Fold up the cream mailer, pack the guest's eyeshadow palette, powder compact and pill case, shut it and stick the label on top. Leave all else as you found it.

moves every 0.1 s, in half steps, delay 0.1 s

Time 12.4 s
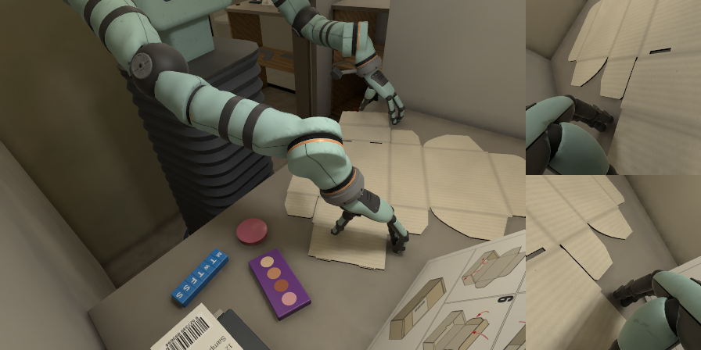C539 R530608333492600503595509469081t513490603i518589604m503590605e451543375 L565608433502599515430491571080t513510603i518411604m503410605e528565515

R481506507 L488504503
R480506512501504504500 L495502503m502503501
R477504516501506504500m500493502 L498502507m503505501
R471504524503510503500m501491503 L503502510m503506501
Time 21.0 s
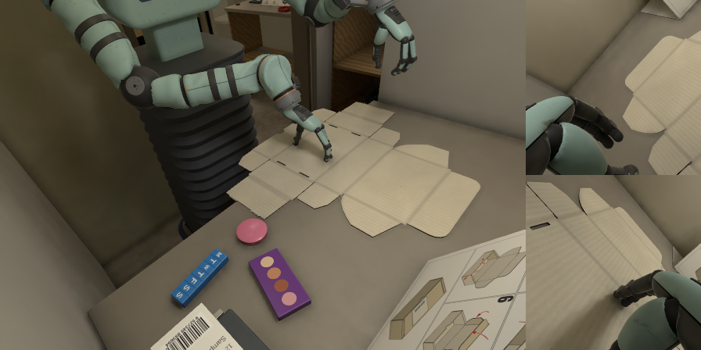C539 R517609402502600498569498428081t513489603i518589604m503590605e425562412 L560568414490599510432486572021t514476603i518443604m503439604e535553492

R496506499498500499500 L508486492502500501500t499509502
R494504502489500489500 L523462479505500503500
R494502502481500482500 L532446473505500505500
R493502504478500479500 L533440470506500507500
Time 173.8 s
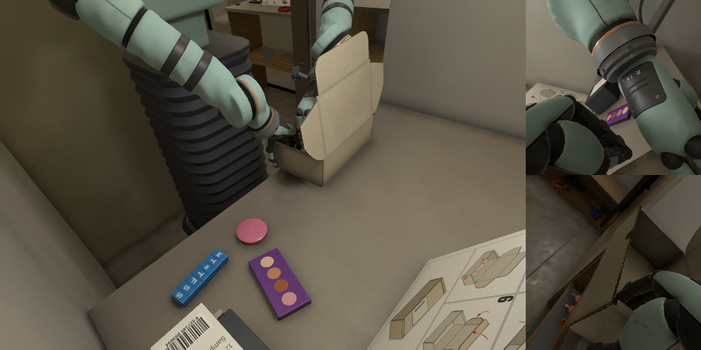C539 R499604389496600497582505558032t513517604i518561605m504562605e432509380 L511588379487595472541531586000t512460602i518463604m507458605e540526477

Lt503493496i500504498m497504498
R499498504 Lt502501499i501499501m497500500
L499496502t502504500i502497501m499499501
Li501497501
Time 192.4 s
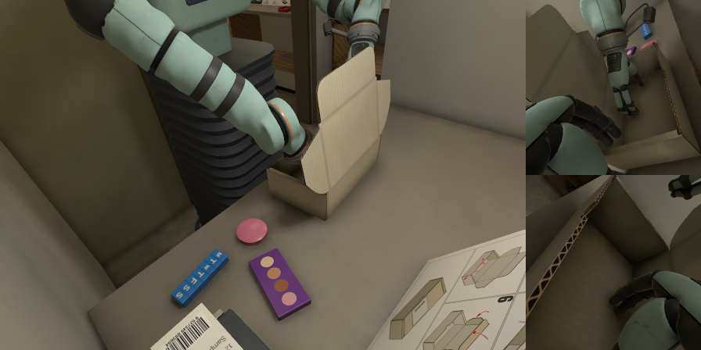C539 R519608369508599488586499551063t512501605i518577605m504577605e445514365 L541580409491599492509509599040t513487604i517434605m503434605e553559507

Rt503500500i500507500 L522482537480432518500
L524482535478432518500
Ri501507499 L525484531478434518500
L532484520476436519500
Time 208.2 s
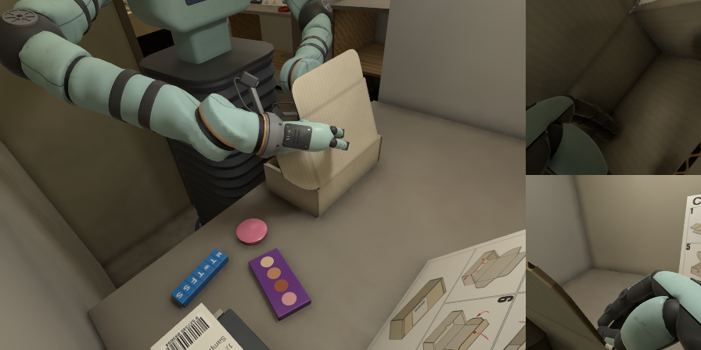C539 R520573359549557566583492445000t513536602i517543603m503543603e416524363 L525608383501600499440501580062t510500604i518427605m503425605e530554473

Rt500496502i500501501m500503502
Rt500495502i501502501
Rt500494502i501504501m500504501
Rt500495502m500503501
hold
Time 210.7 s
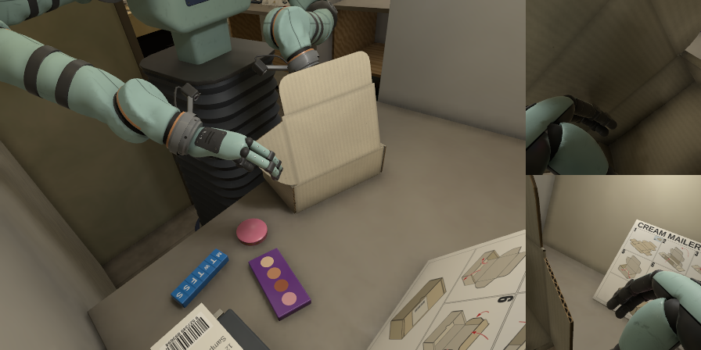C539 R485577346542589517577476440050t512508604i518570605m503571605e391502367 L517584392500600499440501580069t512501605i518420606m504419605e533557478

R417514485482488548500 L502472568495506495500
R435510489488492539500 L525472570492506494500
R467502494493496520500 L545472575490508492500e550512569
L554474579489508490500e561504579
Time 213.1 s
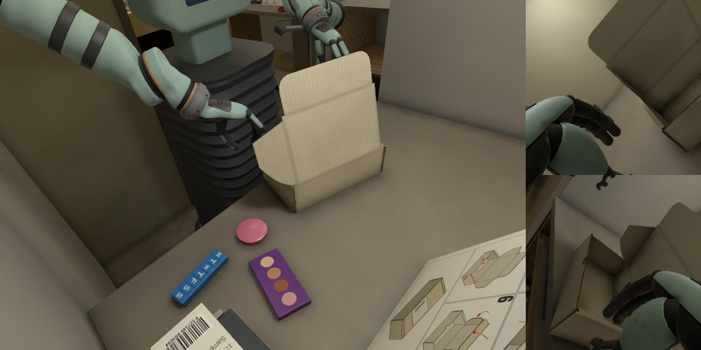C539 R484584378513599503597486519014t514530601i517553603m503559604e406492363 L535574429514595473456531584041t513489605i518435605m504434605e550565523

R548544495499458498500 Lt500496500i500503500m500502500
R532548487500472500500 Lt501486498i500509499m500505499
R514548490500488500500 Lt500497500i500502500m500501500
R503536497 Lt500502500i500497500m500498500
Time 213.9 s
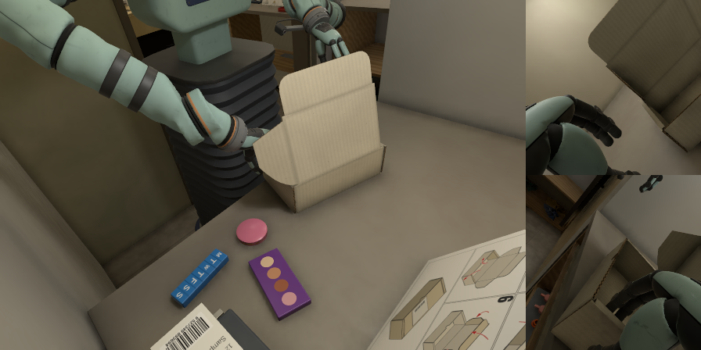C539 R492598376513599506591486540036t512515604i518564605m503564605e415506361 L535574429514595473456531584039t513487604i518435605m504434605e550565523

hold
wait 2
R497496503 L501496502
hold
L501498502
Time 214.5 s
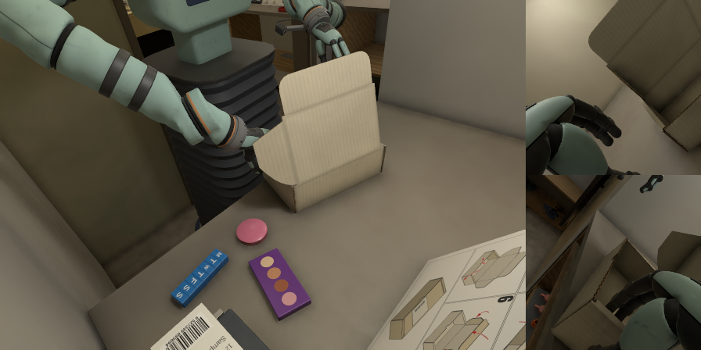C539 R491598376513599506591486540036t512515604i518564605m503564605e414506361 L535574428514595473456531584039t513487604i518435605m504434605e550564523

hold
Rt501503500i500497500m500497500
Rt501505500i500495500m500495500
Ri500495500m500495500
Rt500504500i500495500m500495500
Rt500503500i500495500m500495500
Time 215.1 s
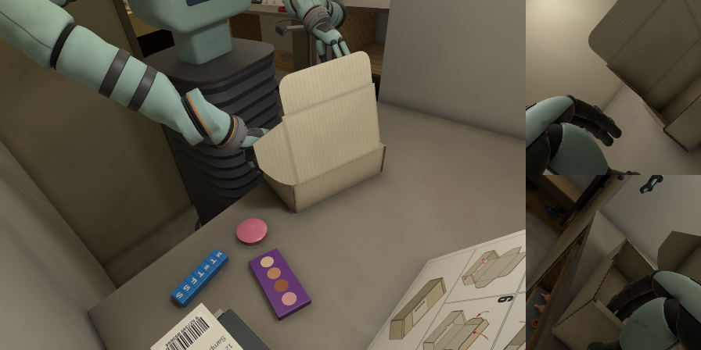C539 R492598376513599506591486540027t513520604i518559605m503559605e414506361 L535574428514595473456531584039t513487604i518435605m504434605e550564523

Rt500503500i500495500m500495500
Rt500503500i500495500m500495500
Rt500504500i500495500m500495500
Rt500504500i500495500m500495500
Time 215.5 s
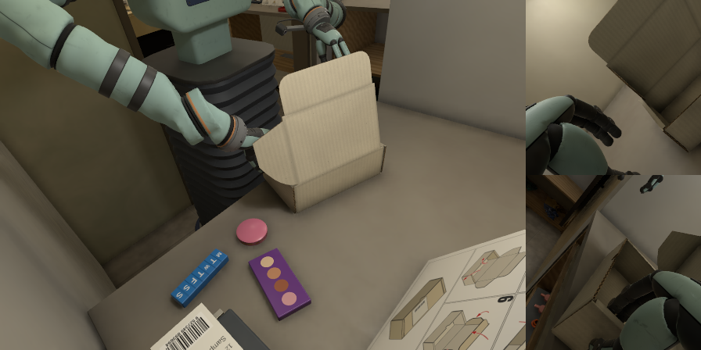C539 R492598376513599506591486540018t513523604i518553605m503553605e414506361 L535574428514595473456531584039t513487604i518435605m504434605e550564523

Rt500504500i500495500m500495500
Rt500504500
Rt500504500
Rt500504500
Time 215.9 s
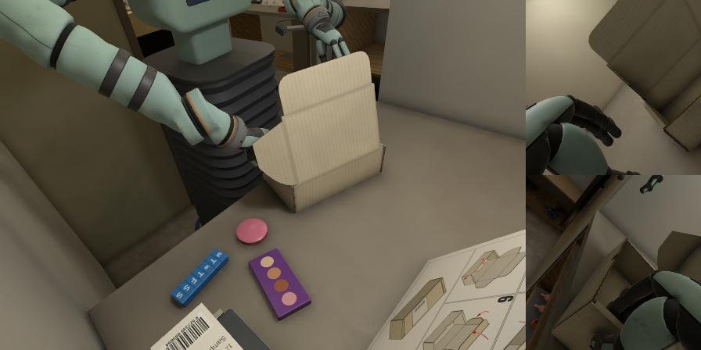C539 R492598376513599506591486540009t513527604i518548606m503549606e414506361 L535574428514595473456531584039t513487604i518435605m504434605e550564523

Rt500504499i500496499m500498499
Rt501512496i499491497m500495498
Rt501517494i499488495m501493497
Rt501514495i499490496
hold
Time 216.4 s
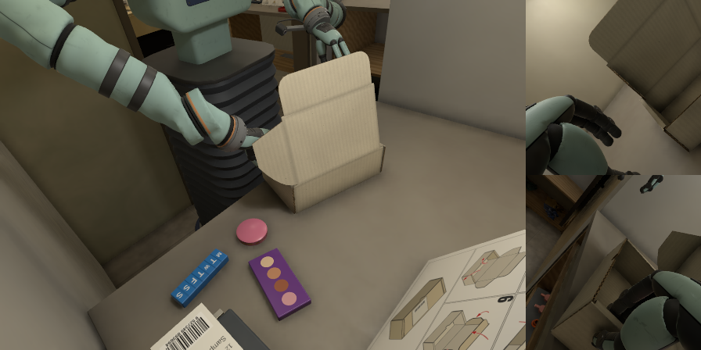C539 R492598376513599506591486540005t513529604i517546605m504547605e414506361 L535574428514595473456531584039t513487604i518435605m504434605e550564523

Rt501512496i500492497
Rt501511496m500495498
Ri500493497
R500496500t501509497i500493498
R502496499500498500500i500494498m500496498
R502496499500496500500
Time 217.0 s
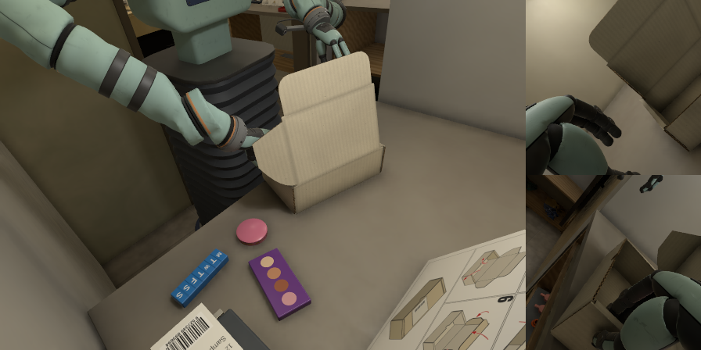C539 R492598376513599506591486540005t513529604i518546605m504547605e415506361 L535574428514595473456531584039t513487604i518435605m504434605e550564523

R505496495500492500500
R506496490500488500500e502512499 L496498499
R510498489499484498500t500509498m500496499 L479500477495498497500
R511498487500482500500 L461502455490498494500e472516451
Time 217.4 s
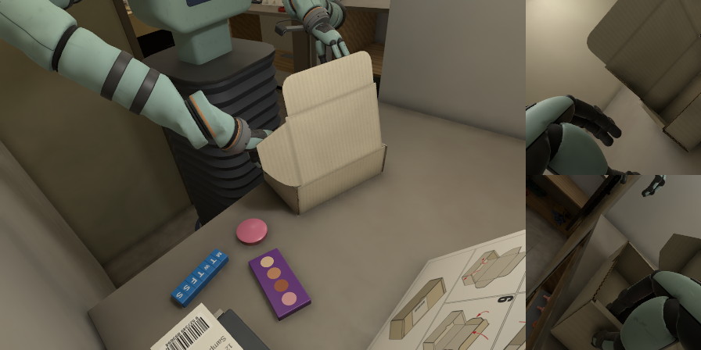C539 R493598374512599507586486548005t514528604i518546605m504547605e415508361 L533574426515595472455532583040t513487604i518435605m504434605e548566520

R512496482500480500500 L452502445488498493500e469512446
R514498484500480500500t500508498i499495499m500498499 L451504443488498495500e465512445
R515498486498480501500t500506498i499496499 L454506444488498495500e465512445
R515496488498480501500t500504498i499497499m500499499 L456506445488498493500e469506446
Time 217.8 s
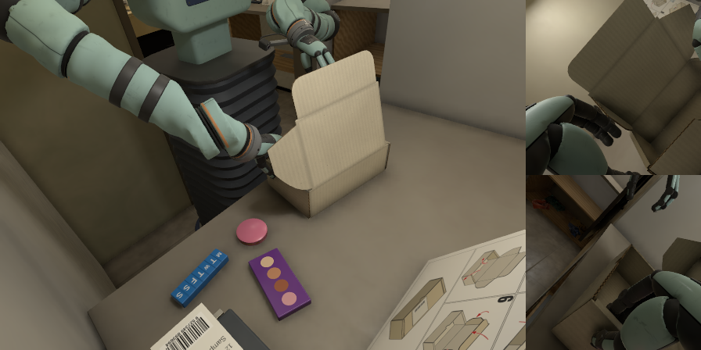C539 R496597370511599509578486561006t514528605i518547606m504547606e421510361 L523575413520591464456541580040t513487604i518435605m504434605e540569508

R514496490500484500500t499503499 L467506445488498495500e476498450
R512496491500488500500t499503499i500498499m499500500 L481506445490500494500e486492456
R509498495500490500500t499505499i500497499m500499500 L498510447491500496500e498486461
R506498498t500508498i500496499 L510510445491500496500e505482464
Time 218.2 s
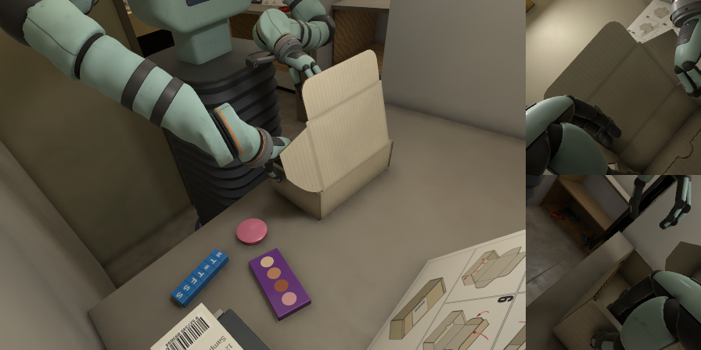C539 R499598367510599510571486569007t514527605i518547606m503547605e425512361 L519578399525587458457549576040t513487604i518435605m504434605e537568498

R502498501498498499500i500495498m500497499 L517510446493500496500e505478465
R501500502 L518510452493500498500e506478467
R499500502t499506498 L511506472
Rt499505499i499496499m500498499
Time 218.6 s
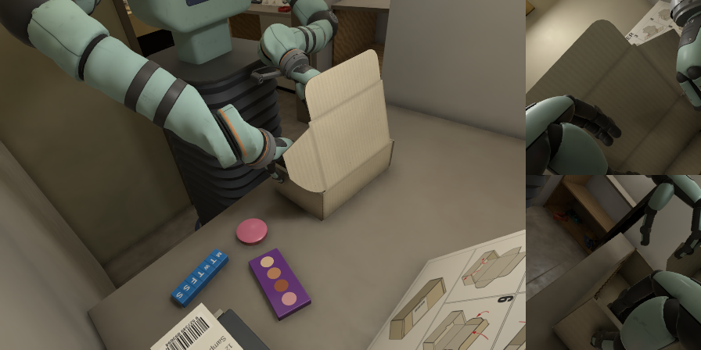C539 R499598367510599510570486570006t514528604i518547605m503546605e426512361 L521580389526585454458553574040t513487604i518435605m504434605e537564491

L502496501
Rt499506498
Rt499505498
Rt499504499
Rt499510497i500492497m500496498
R499496502500498500500t501520493i499486494m501493497
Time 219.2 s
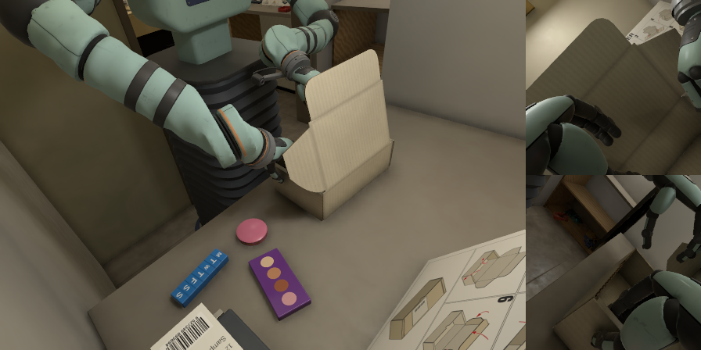C539 R499598367510599510570486570006t514528604i517547606m503546605e426512361 L522580389526585454458553574040t513487604i518435605m504434605e537564491

R499494502500494500500t502529486i499480490m501490495
R501494504500492500500
R501496504500492500500i499480490m500490495
R501496504500490500500
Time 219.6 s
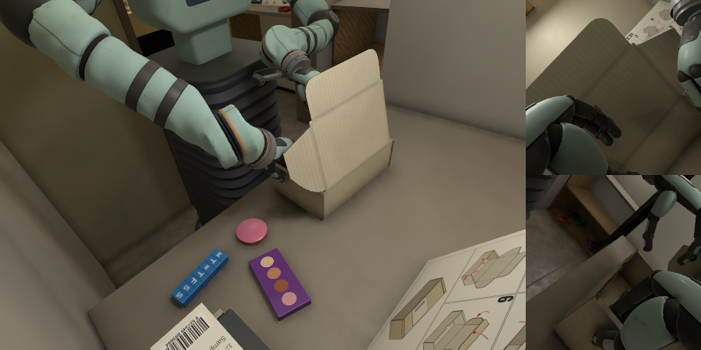C539 R499597367510599510567486573003t514530604i517547606m504546605e427513361 L522580389526585454458553574040t513487604i518435605m504434605e537564491

R502496506500490500500i499479490
R502496506500490500500
R501496504498492501500
R501496502498494501500
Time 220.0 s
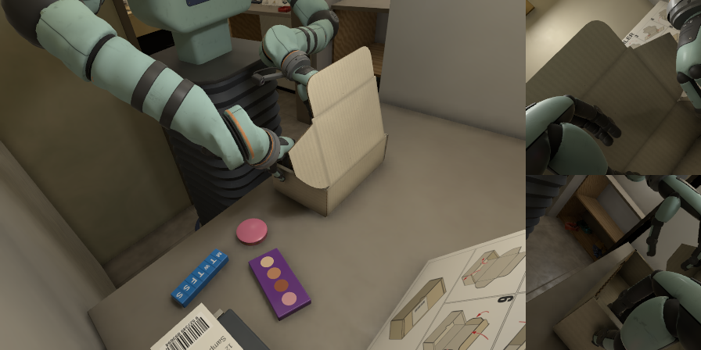C539 R499597368509599511561486578003t514530604i518546606m502545605e429513361 L522580389526585454458553574040t513487604i518435605m504434605e537564491

hold
R499498504
hold
hold
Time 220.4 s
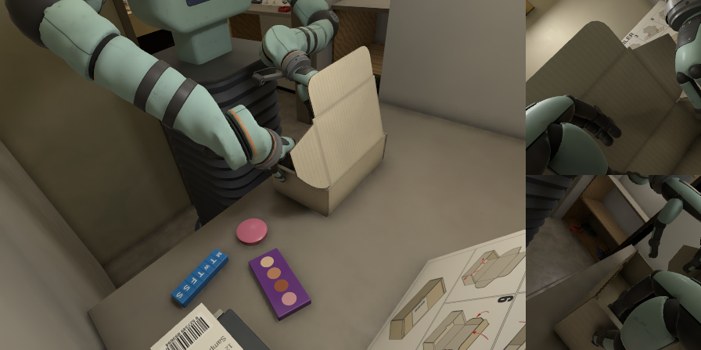C539 R499598368509599511560486579003t514530604i518546606m502545605e429513361 L522580389526585454458553574040t513487604i518435605m504434605e537564491

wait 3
R499496504
hold
Rt501527487
hold
hold
R501500502 L504492484500502500500
R501502502 L507488465500504500500
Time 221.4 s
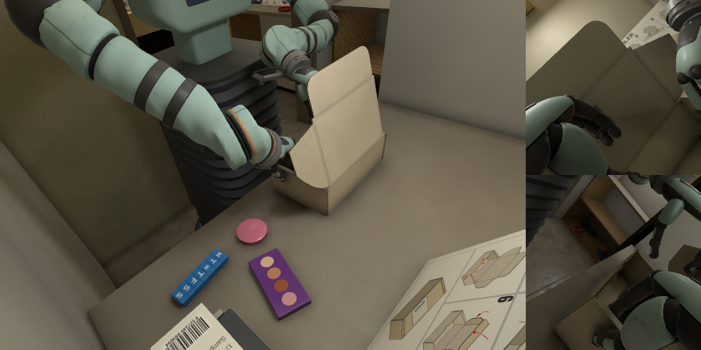C539 R499598368509599511560486579003t514530604i518546606m502545605e429513361 L522580388526585454458553574040t513487604i518435605m504434605e537563490

R499502502 L508486459
L508484461500502500500
L513484465500504500500
L518484468
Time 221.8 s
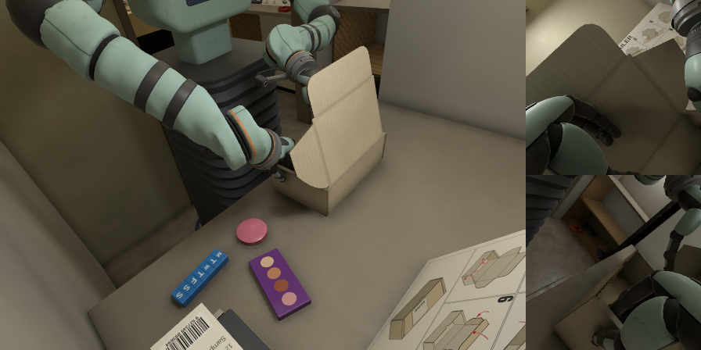C539 R499598368509599511560486579003t514530604i518546606m502545605e429513361 L524577379525585454459552575040t513487604i518435605m504434605e537558483

L526486472e511474478
Rt500527487i498479489 L528488474e511472480
L530492473m499499500e507476481
L531496475e506478482
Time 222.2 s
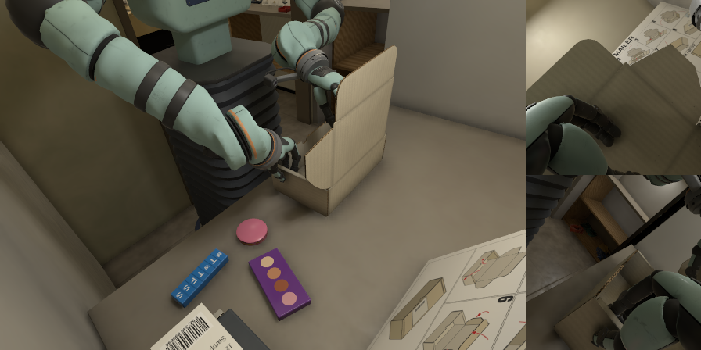C539 R499598368509599511560486579003t514530604i518546606m502545605e429513361 L529575372525585454460552575039t513487604i518435605m504435605e539553478

L531502475e504480482
L527504476e500482484
L517502487m500498501e499488490
Le501496496
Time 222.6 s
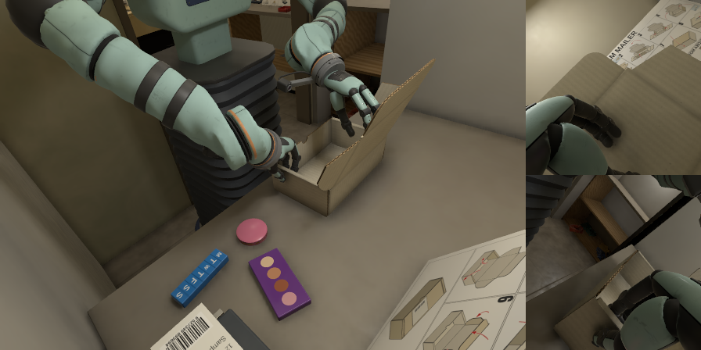C539 R499598368509599511560486579003t514530604i518546606m502545605e429513361 L535576366525585454460553575039t513487605i518435605m503436605e540549475

hold
Lm500497501
L501498502m500497501
L497498505
L486496516m499496501
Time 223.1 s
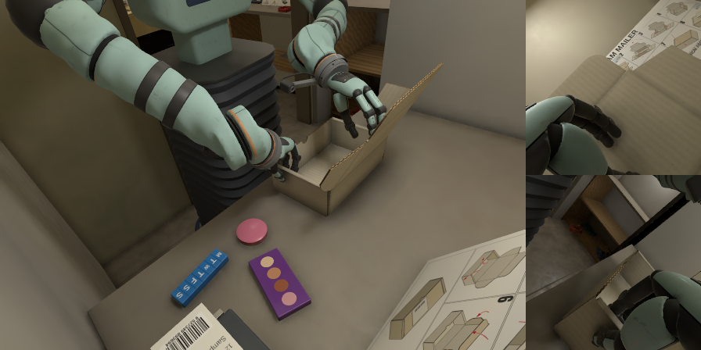C539 R499598368509599511560486579003t514530604i518546606m502545605e429513361 L536576366525585453460553575039t513487605i518435605m504435605e540550475

L470492529
L464492537m500498500
L463496539e495522520
L459504540e493524520
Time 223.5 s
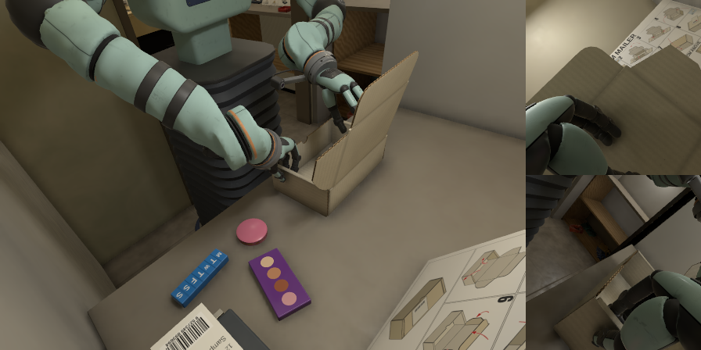C539 R499598368509599511560486579003t514530604i518546606m502545605e429513361 L529575372525585453460553575041t513487605i518435605m503432606e539555480

Rt499527487m502490494 L459508540m500502499e489526522
L474504526
L492498510
Rm500491496
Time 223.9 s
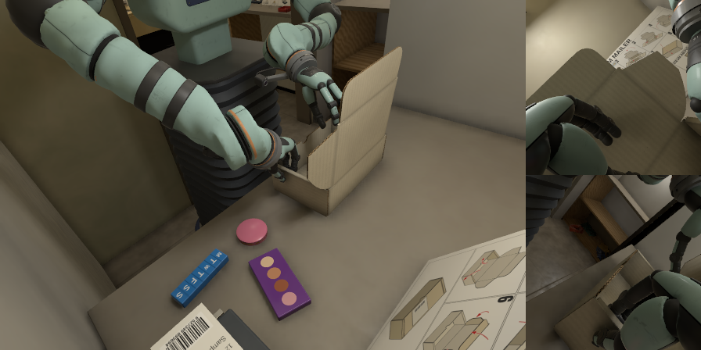C539 R499598368509599511560486579003t513530604i518546606m505545605e429513361 L523577379525585453460553575040t513487605i518435605m503433605e537559483

hold
L501500502502500501500
L503510510518506506500
L505518517536514511500
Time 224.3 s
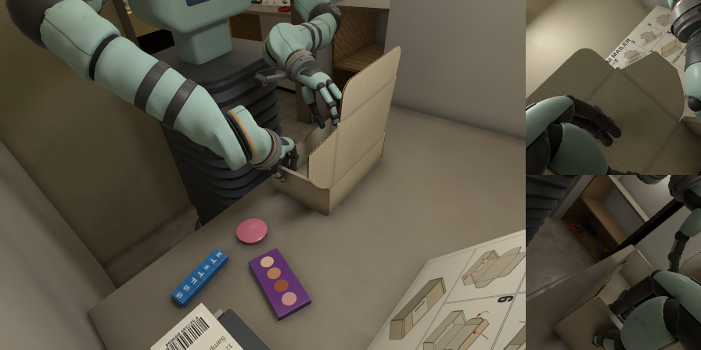C539 R499598368509599511560486579003t513530604i518546606m505546605e429513361 L523578379524587456460550577040t513487605i518435605m503434605e538558483

L505522519543518515500
L507524519545518515500e523466484
L508524521545518515500e519464478
L505524519545516515500e510466477
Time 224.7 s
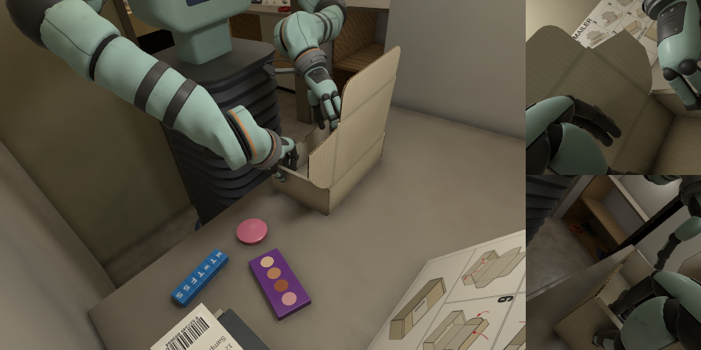C539 R499598368509599511560486579003t513530604i518546606m505546605e429513361 L524584384510598484468518593040t513487605i518434605m503434605e542552480

L505524519545516515500
L505526517545518515500
L507530512543518513500
L510532508540518512500
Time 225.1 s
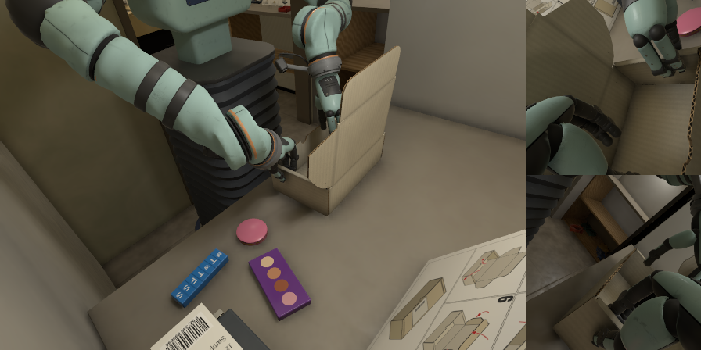C539 R499598368509599511560486579003t513530604i518546606m505546605e429513361 L525591388500598518481482596040t513487605i518434605m503434605e541545473

L513538503539518508500
L512544499536518505500
L510540499525514502500e444460447
L507534502513508501500e456468460
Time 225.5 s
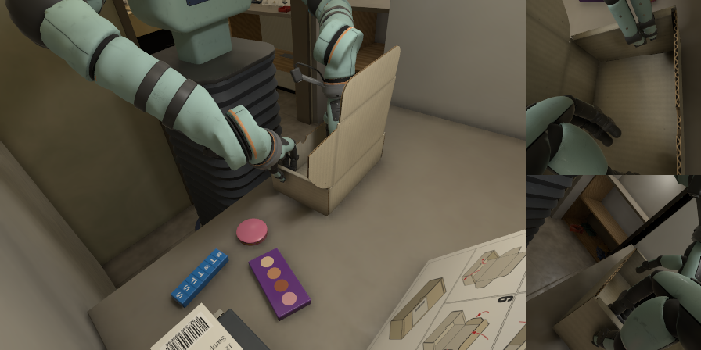C539 R499598368509599511560486579003t513530604i518546606m505546605e429513361 L527600389498589546496454589040t513487605i518434605m503434605e530537461

R499498504 L507530502e462480473
R499494504 L503524503501500498500e469490484
L501512504499500498500e481496491
Li500497501
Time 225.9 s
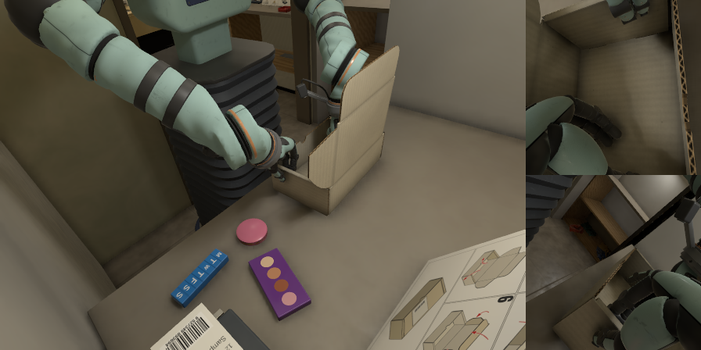C539 R499598368509599511560486579003t513530604i518546606m505546606e429513361 L528606388500587549498451587037t513487605i518438604m503437604e524534457

hold
Li500494502m500495502
Rt500521491i498484492m499492496 Li500493502
Rt500507498i499494498m499497499 Li500492502m500494502
Rt500499500i499500500m500501500 Li500491501m500493502
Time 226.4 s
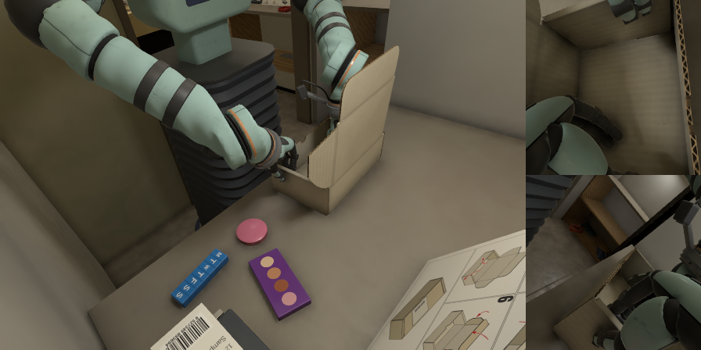C539 R499598368509599511560486579004t514529604i521546606m505546606e429513361 L528606388500587549498451587036t513487605i518439605m503438605e524534457

Rt499499500i497501500m501502500 Li500489501
Rt499499500i499502500m501502500 Li500489501m500492502
Rt499499500i500502500m501502500 Li500488501
Rt499495499i500507499m500507499 Li500487500m500492501
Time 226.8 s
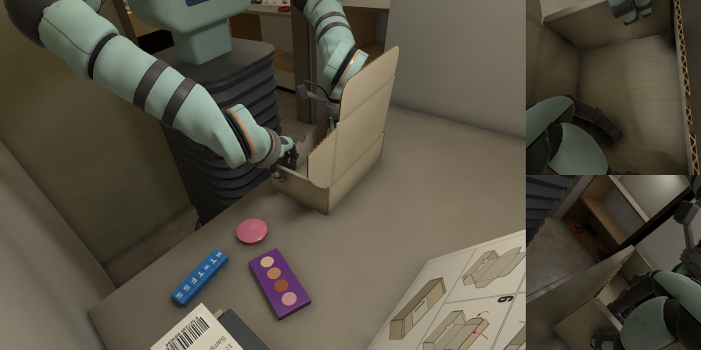C539 R499597368509599511560486579009t514527605i518549606m506548606e429513361 L528606388500587549498451587036t513487605i518438605m503437605e524534457

Rt499490500i500512499m499512500 Lm500492501
Rt500486500i500516499m499512499 Li499486500m500491501
Rt500489500m498512500 Li499486500
Rt500494500 Li499485500
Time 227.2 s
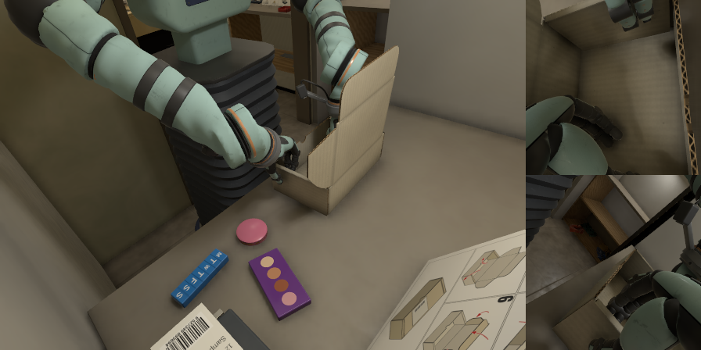C539 R499597368509599511560486579031t513517605i518562605m505559605e429513361 L528606389500587549498451587037t513487605i518437605m503436605e524534457

Rm499505500 Lm501491502
Li499485500
Li499484500
Lm500491502
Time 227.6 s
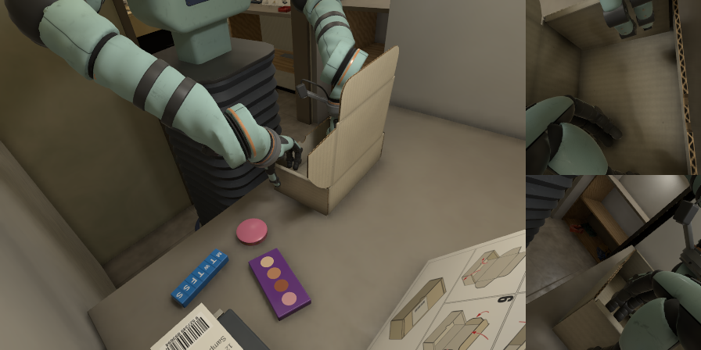C539 R499597368509599511560486579040t513513604i518566605m504566605e429513361 L528606389500587549498451587038t513487605i518436605m504435605e524534457

Li499483500m500490502
hold
Li499483500
R502492499 Li499482500
R502462499
R500432500502502501500
R494436491506518500500 Li499481500
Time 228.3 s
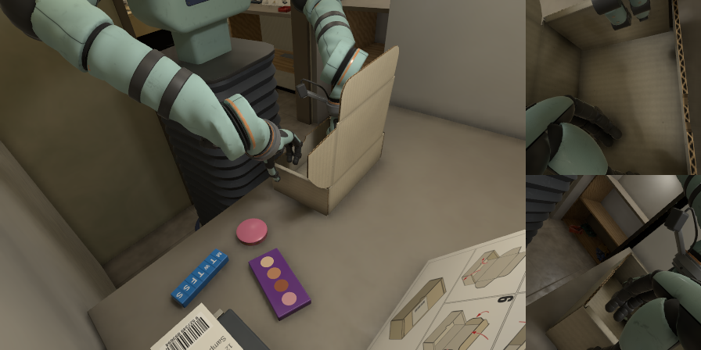C539 R499589368509599511561486578040t513513604i518566605m504566605e427508361 L528605389500587549498451587038t513487605i518436605m504435605e524534457

R487452483510536499500
R481466476514552498500 Li500481499m500490501
R478478473518562497500
R476482471517564495500 Li500480499
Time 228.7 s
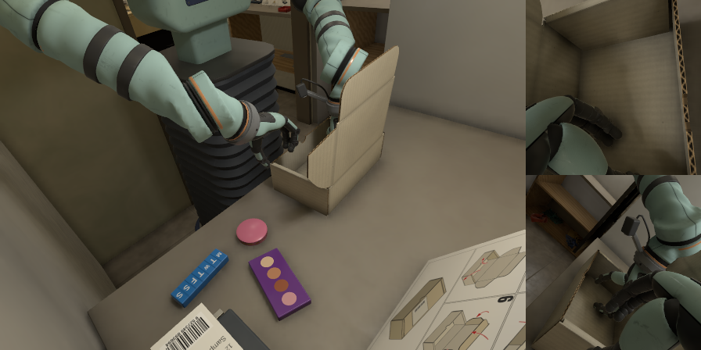C539 R495582363515598516585479549040t513513604i518566605m504566605e414503361 L528605389500587549498451587039t513487605i518436605m504434605e524534457

R476482471517564495500 Li500480499
R476480473517564495500 Li500479499
R476482473518564497500
R476482473518564497500
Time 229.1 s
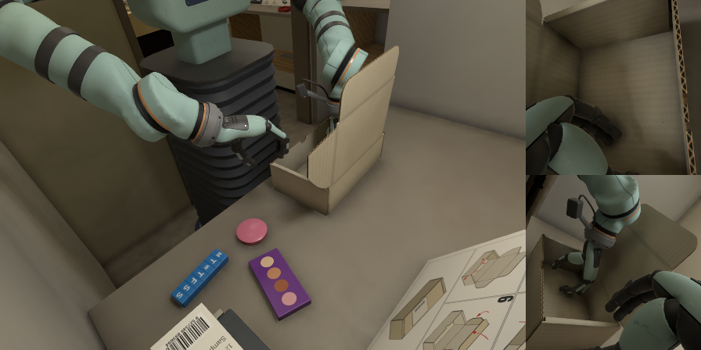C539 R490578357527595519596473499040t513513604i518566605m504566605e400501364 L528605389500587549498451587039t513487605i518436605m504434605e524534457

R478482473518564497500 Li500479498
R484484471516564498500 Li500478498
R492484471515562496500
R506484461517554485500 Lm500492502
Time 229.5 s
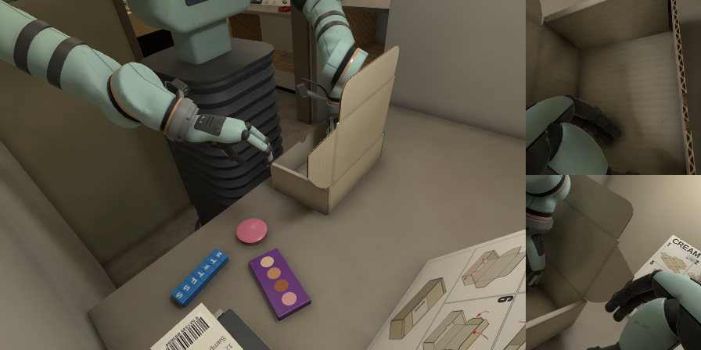C539 R486574351538591516583474450040t513513604i518566605m504566605e391500367 L528605389500587549498451587040t513487605i518435605m504433605e524534457

R523484448516544475500
R545484436514536467500
R562486430511530464500
R569490434510530462500
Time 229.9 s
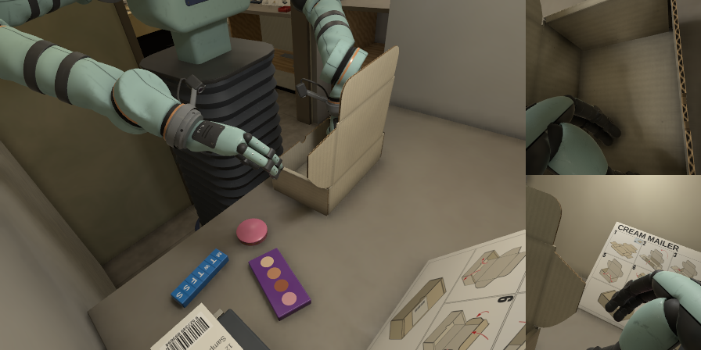C539 R495570338561578512558466426040t513513605i518566605m504566605e391516367 L528605389500587548498452587040t513487605i518435605m504434605e524534457

R570492444511528464500
R564494470506518478500 Lm499492501
R561496496
R540498504 Li501478499
